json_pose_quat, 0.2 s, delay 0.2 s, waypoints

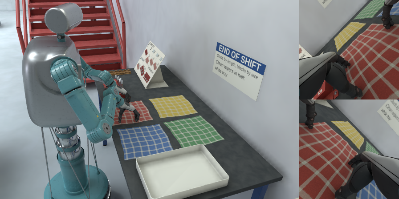R 369 -97 19, -5 0 -100, 100 -1 -5, 85, tips 15 -4 124, 21 97 125, 4 97 125. L 373 116 18, -5 0 -100, -100 1 5, 80, tips 15 -1 125, 21 -95 127, 4 -95 125. Base. Camera 105 -1269 834, 28 83 -49, 95 -31 2
{"right": {"position": [0.369, -0.097, 0.019], "rotation": [0.016, -0.710, -0.704, 0.019], "gripper": 0.085, "thumb": [0.015, -0.004, 0.124], "index": [0.021, 0.097, 0.125], "middle": [0.004, 0.097, 0.125]}, "left": {"position": [0.373, 0.116, 0.018], "rotation": [0.017, 0.703, -0.710, -0.015], "gripper": 0.080, "thumb": [0.015, -0.001, 0.125], "index": [0.021, -0.095, 0.127], "middle": [0.004, -0.095, 0.125]}, "base": [0.000, 0.000, 0.000]}

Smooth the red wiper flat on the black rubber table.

{"right": {"position": [0.368, -0.097, 0.015], "rotation": [0.014, -0.710, -0.704, 0.014], "thumb": [0.015, -0.003, 0.124]}, "left": {"position": [0.372, 0.115, 0.015], "rotation": [0.013, 0.702, -0.712, -0.013], "gripper": 0.086, "thumb": [0.015, 0.003, 0.124], "index": [0.021, -0.099, 0.124], "middle": [0.004, -0.098, 0.125]}}
